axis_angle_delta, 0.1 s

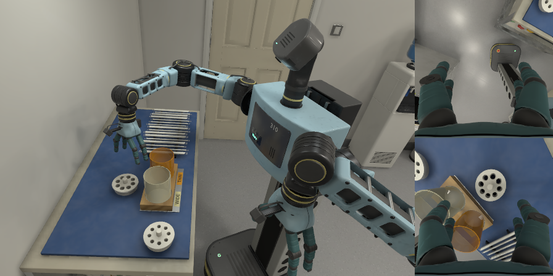R 532 -234 173, 5 16 -99, 47 -87 -12, 112, tips 18 -65 131, 19 64 131, -19 64 132, -19 -65 131. L 302 330 323, 0 0 -100, 0 -100 0, 112, tips 19 66 131, 19 -66 131, -19 -66 131, -19 66 131. Base. Camera 592 545 795, -35 -73 -58, -92 39 7

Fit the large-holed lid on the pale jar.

right position: 3.1 1.1 -5.2; rotation: -0.81 0.32 -0.49 9.4; thumb: 0.0 0.0 0.0; index: 0.0 0.1 0.0; middle: 0.0 0.0 0.0; ring: 0.0 -0.1 0.0
left position: 0.0 0.0 0.0; rotation: -0.93 0.37 0.01 0.1
base: 0.0 0.0 0.0
